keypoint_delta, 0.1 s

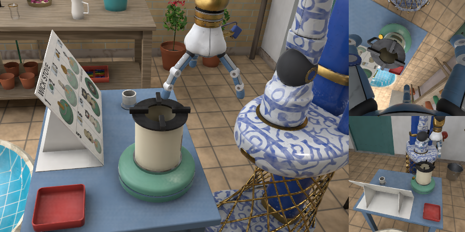R 85 376 659, 0 100 0, 12 0 -99, 142, tips 0 -98 136, 83 48 137, -83 48 137. Base. Camera 1424, 4 58 82, 100 -7 0

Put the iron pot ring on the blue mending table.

R491502504527500501473500499t500499500i502501499m498501499 B500500500
